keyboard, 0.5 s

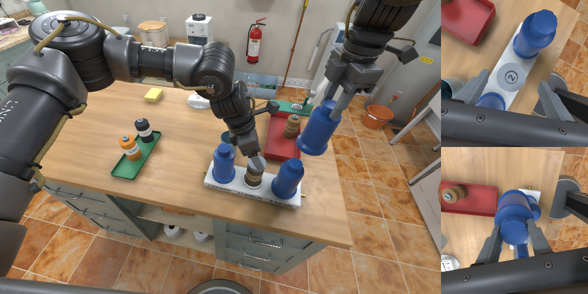R 271 291 384, -1 100 -1, 8 0 -100, 41. L 107 440 358, 41 91 1, 4 0 -100, 80. Base. Head 5 49. Camera 634, 0 75 66, 100 0 0

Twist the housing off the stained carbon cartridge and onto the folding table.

R> d70 f72 w10 e29 x11 L> d5 f16
